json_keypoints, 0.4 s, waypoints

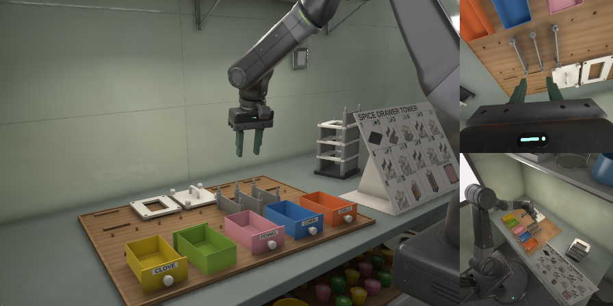R 620 86 177, 23 -7 -97, 26 97 -1, 40. Base. Camera -141 702 410, 79 -57 -24, -59 -80 -3
{"arm": {"points": [592.6, 93.7, 293.1, 612.3, 56.6, 176.8, 627.9, 114.7, 176.5]}, "base": [0.0, 0.0, 0.000]}

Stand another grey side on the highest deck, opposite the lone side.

{"arm": {"points": [584.3, 161.4, 224.8, 614.1, 128.2, 109.4, 619.4, 188.2, 109.3]}}
